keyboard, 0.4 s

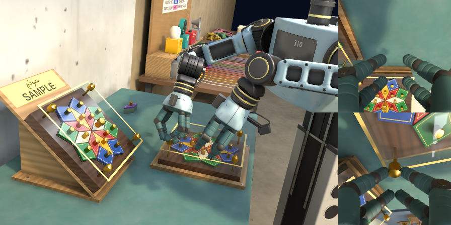R 40 424 904, -21 91 -36, 86 0 -51, 14, tips 19 -15 131, 19 15 131, -19 8 128, -19 -8 128. L 127 349 717, -41 91 11, -26 0 -97, 22, tips 19 19 131, 19 -19 131, -19 -19 131, -19 19 131. Base. Camera 522, 4 36 93, 99 -10 0

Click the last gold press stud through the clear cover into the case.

R> f9 s1 x14 L> x1
